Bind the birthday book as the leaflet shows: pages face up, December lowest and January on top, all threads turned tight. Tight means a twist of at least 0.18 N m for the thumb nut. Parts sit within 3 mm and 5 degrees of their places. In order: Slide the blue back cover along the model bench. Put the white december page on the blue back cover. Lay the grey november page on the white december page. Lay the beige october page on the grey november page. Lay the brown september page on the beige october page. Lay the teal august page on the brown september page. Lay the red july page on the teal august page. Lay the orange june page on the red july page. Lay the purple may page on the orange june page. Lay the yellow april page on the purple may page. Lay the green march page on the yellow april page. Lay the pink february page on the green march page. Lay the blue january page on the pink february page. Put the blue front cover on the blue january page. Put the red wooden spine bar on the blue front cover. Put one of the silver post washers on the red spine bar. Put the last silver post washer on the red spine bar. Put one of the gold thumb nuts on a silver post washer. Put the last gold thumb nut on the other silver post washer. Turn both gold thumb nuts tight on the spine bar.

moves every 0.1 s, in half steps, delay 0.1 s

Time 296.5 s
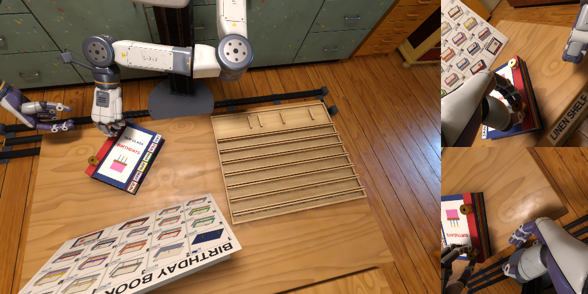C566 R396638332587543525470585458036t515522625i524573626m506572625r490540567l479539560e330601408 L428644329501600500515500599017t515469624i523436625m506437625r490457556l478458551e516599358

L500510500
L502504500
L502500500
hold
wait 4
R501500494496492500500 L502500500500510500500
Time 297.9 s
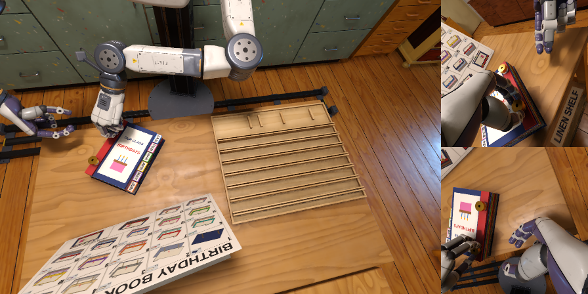C566 R398638327579547540486577438036t515522625i523573626m506572625r490540567l479539560e334602403 L429645329501600500545500589017t516469624i523436625m505438625r490457556l478458551e522599359

R517496462460440498500 L500500500500576502500t498487496m501506498
R519496462460440498500 L500500500500582500500
R519496464460440498500 L500500498500584500500
R519496466462440497500 L500500498500584502500
R517496466462440497500 L500500498500586502500
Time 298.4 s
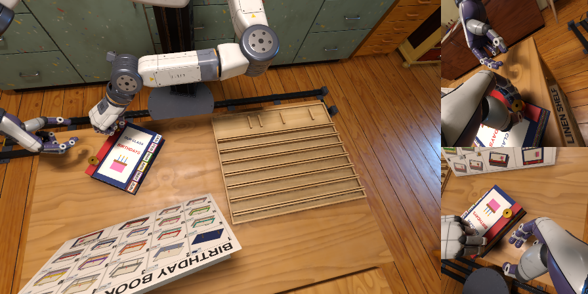C566 R401637318554562557527551419036t515522625i523573626m506572625r490540567l479539560e345602391 L428645329501600499591499541018t514469624i523436625m506437625r490457556l478458551e530592358

R517496464460440498500 L500500498500586502500
R517498466460440498500 L500500498500586500500
R519496468460440498500 L498500498500586500500
R519496468462440497500 L498500500500586500500
R517496468462440497500 L498500500500586502500
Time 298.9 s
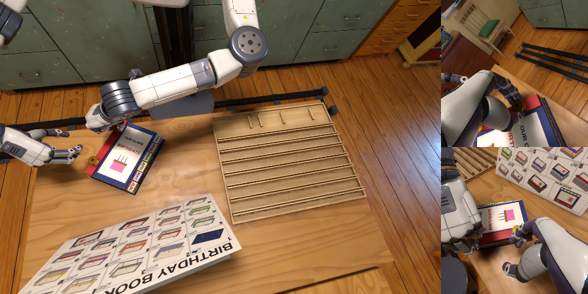C566 R405637310526580554569523432036t515522625i523572626m506572625r490540567l479539560e358599380 L428645329500600499595499468018t514469624i523436625m507437625r490457556l478458551e523593357

R517496468460440498500 L498502500502588500500
R515498471460440498500 L498500500500584500500
R515498471460438498500 L498500500500578498500e405476498
R515498471462438497500 L498500500500568500500t501487496i499507498
R515496471464442497500 L498500500500542498500
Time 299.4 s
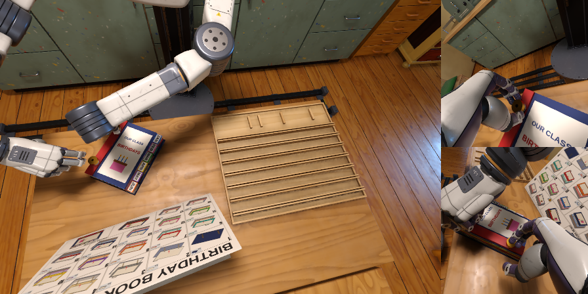C566 R408637301505595531596504473036t515522625i523572626m506572625r490540567l479539560e374591371 L428645329499600499550500413018t514469624i523436625m507437625r490457556l478458551e502591356

R514498475464444497500 L498500502500518498500
R521502484464446497500
R530510495468450499500 L500500500500500500500
R533520513478466500500e451550516
R535526529e432562524
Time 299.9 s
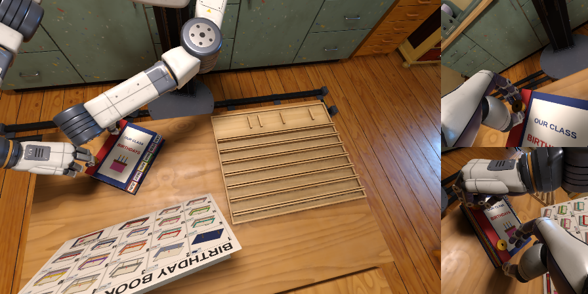C566 R414638296500600502598500519036t515522625i523572626m506572625r490540567l479539560e388583366 L428645329499600500538500408018t514470624i523437625m507437625r490457556l478458551e495589356

R525532530
R514532517500500498500
R504524504
R500516500
R500508500
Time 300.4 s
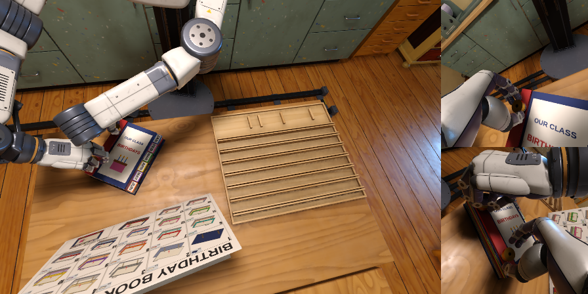C566 R418645300500600500597500523036t515522625i523572626m506572625r490540567l479539560e379593370 L428645329499600500538500408018t514470624i523437625m507437625r490457556l478458551e495590356

hold
hold
R498500500t500504500i500495500m500497501 L500500502t501488497i499505498
R496500502500502500500t500513500i500486500m500488501 L500502502500492498500t500495499i500502499m500502499
R496500502500504500500m500488500 L500502502500464498500t500501500i500499500m500499500
Rt500503499i500497499m500498499r500500499 L500502500500434500500t500503500i500497500m500497500e580514495
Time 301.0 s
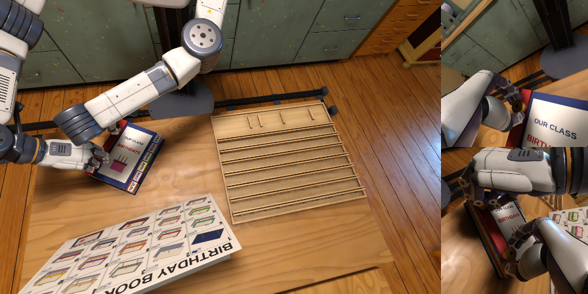C566 R418645301500600500598500522027t515526625i524567626m506568626r490540567l479539560e379593370 L428645329500600500540500408018t514470624i524437625m507438625r490457556l478458551e495590356

R500500500502502500500t501507497i499498498m500500498r500500498l500500498 L502502500500412502500t501504499i500495500m500495500
R500500500502508500500t502514495i499494497m499497497r500500497l501500497 L502500500500402502500t501504499i500495500m500494500r500502504l500501503
R500500500500534500500t502517495i499492497m499494497r500500497 L500500500500398502500t501503500e601508507
R500498500498564500500r500500497l501501497 L498498500500400502500r500502507l501502506
R498498500500584500500t503517495i498491497m500493497r500500497 L498498502500406502500r500500504
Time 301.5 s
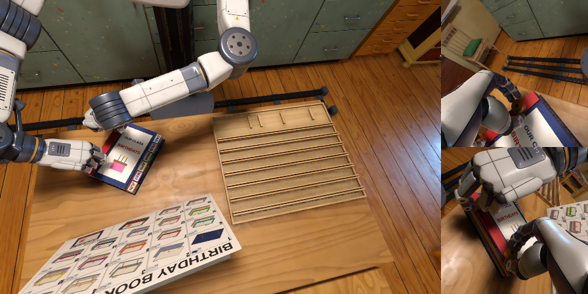C566 R417646300500600500599500511018t514530624i524563625m506564624r490540564l479539557e374596372 L428646329501600499591499459029t515476624i524431625m507431625r490459559l478459553e518593356

R500498500500594498500r500500497l500500498 L500498502500410502500r500500504l500500503
R500498500500598498500i498490497m500492497r500500497l500500498 L500500502500414502500r500500502l500500502e535516513
R500498500498600500500l500500498e464546545 L500500500500412502500r500500502l500500502e514560523
R500498500500602500500r500501497l500501498e504568540 L500502500500412500500r500500502e496574524
R500498498500606498500e523566528 L500500498500416500500
